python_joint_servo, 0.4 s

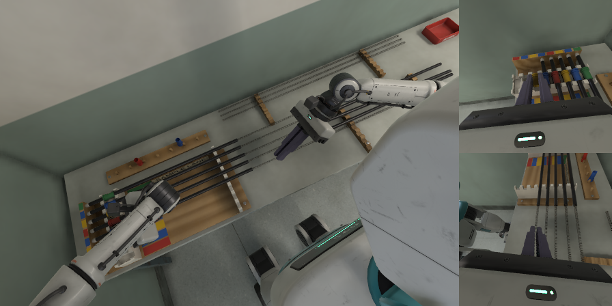R joints 56 56 -66 113 -74 61 -35, 391 -81 70, -7 71 -70, 97 -11 -21, 6. L joints 108 51 -132 115 61 -103 -32, 421 454 80, 9 76 -64, 99 -12 0, 16. Torso joints 268. Base. Camera 201 147 775, 37 -13 -92, -50 -86 -8
right.servo_j([0.978, 0.983, -1.150, 1.967, -1.296, 1.060, -0.608])
right.gripper.move(0.006)
left.servo_j([1.888, 0.899, -2.298, 2.010, 1.064, -1.791, -0.565])
left.gripper.move(0.016)
torso.move(0.268)
base.move(0.000, 0.000, 0.000)

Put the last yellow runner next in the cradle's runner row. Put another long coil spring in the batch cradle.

right.servo_j([1.036, 0.785, -1.213, 1.931, -1.435, 1.022, -0.423])
right.gripper.move(0.000)
left.servo_j([1.869, 0.888, -2.300, 1.995, 1.059, -1.787, -0.553])
left.gripper.move(0.012)
